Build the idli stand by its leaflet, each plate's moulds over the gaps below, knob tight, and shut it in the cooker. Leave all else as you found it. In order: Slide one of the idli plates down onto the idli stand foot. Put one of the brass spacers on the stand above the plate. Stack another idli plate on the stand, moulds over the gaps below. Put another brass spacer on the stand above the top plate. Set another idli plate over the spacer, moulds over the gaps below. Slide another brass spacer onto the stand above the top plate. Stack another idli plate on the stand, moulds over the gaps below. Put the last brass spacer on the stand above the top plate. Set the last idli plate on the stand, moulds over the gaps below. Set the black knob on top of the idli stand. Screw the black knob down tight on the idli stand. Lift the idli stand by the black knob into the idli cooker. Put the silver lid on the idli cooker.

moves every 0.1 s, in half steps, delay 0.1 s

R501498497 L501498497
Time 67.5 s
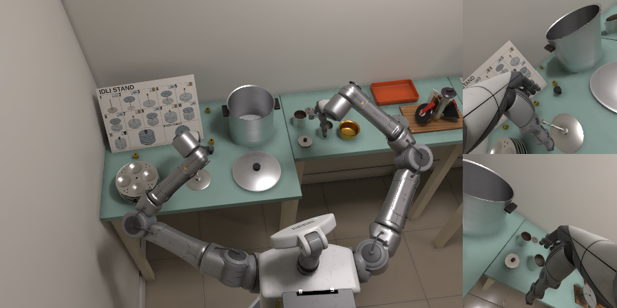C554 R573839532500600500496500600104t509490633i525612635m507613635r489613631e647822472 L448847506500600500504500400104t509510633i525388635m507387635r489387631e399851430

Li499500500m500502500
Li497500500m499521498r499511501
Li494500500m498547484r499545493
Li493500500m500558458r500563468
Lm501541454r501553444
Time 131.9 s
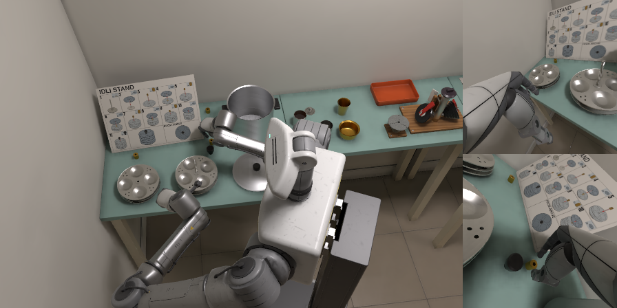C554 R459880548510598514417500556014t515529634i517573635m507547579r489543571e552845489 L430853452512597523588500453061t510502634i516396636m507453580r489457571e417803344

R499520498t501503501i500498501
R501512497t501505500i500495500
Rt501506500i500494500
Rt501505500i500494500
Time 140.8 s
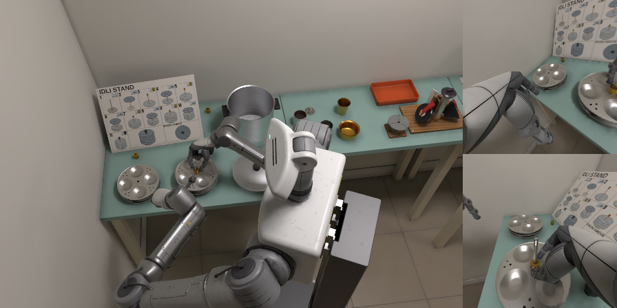C554 R446867504480587454409500541014t515530634i516572635m507547576r489544567e550851472 L422856455509597522593499464061t510502634i516396636m507453580r489457571e418804348

R467480541508490498500t499495500i500504500m500500502r500499503 L407530541495460503500e515504566
R438482542511486499500t498491500i500507500m500500502 L404530540495458503500e519504575
R419486544513484498500t498490500i500509500m500500502r500500502 L406530540495458503500e524500580
R410486544514482497500t498489500i500511500m500500502 L409528538495460504500e528498584
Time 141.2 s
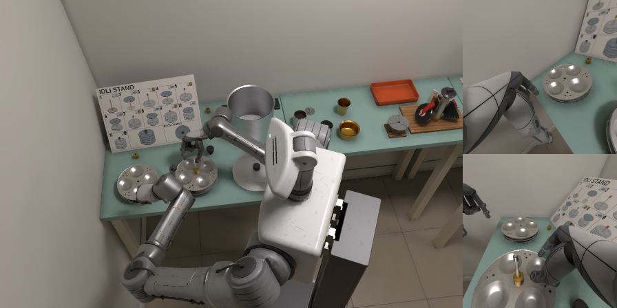C554 R438864513484589458406499534024t514523634i516578636m507547578r489543570e543848482 L403863464503598520600499491061t510502634i516396636m507453580r489457571e420804361

R408488543514482497500t498489500i500511500 L417524536497464504500e532496587
R408490534515482499500t498489500i500511500 L437518526497472504500e529494573
R406494522515482499500t498489499i500511500 L459510516499480503500
R403500503517480498500t498489499i500511500 L480502505
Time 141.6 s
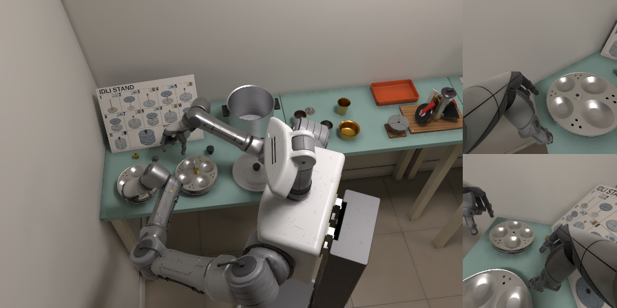C554 R416863522492593465402498519047t512508634i516594636m507547580r489543571e521838496 L387868471498599517599500515061t510502634i516396636m507453580r489457571e427803379

R403506488517482498500t498491500i500509500 L493498499
R401510475518482500500t499494500
R401514471516482501500
R404514472515482499500
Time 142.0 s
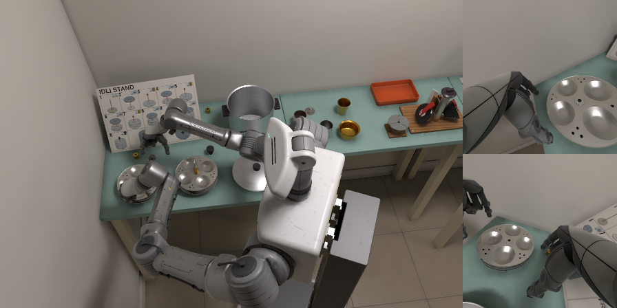C554 R396866520497597475400498505061t510498634i516603636m507547580r489543571e502829498 L385868472497598517599500516061t510502634i516396636m507453580r489457571e427803379

R412512474515484499500
R434508479511488499500
R458506483507492501500
R480502487
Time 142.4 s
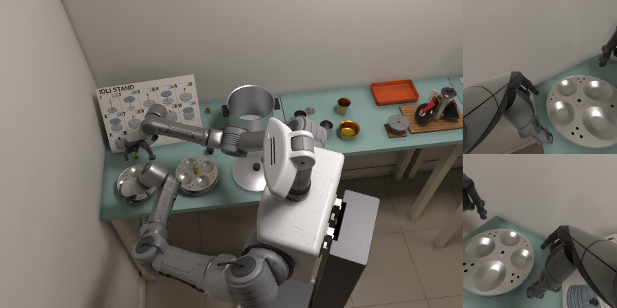C554 R382868517501598481400500496061t510498634i516603636m507547580r489543571e488820496 L385868472497598517599500516061t510502634i516396636m507453580r489457571e427803380

R494500492503498501500
hold
hold
hold
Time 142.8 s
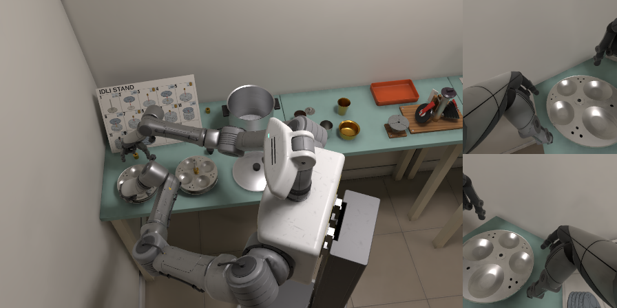C554 R381869516500598482400500495061t510498634i516603636m507547580r489543571e487819495 L386868472497598517599500516061t510502634i516396636m507453580r489457571e427803380

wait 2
R502496495
hold
R502496495
hold
